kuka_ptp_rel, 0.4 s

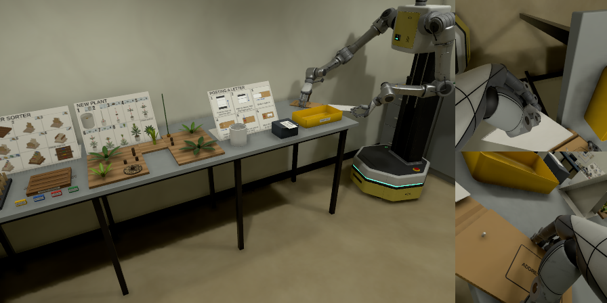R joints 42 19 -46 62 52 -45 -19, 735 -86 774, 6 -2 -100, 62 78 2, 104, tips 8 -14 131, 24 111 135, 6 112 135, -11 109 131. L joints -15 9 -17 112 27 -52 147, 496 156 783, 76 -64 -9, 5 -8 100, 0, tips 18 -45 133, 25 -58 134, 7 -58 134, -11 -70 130. Torso joints 821. Base. Camera 1546 1955 1530, -9 -88 -47, -99 13 -5

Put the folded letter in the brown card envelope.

R: GRIP(94.5)
L: PTP_REL {A1 2.12, A2 -1.61, A3 -0.28, A4 -3.41, A5 -0.86, A6 1.35, A7 -0.50}
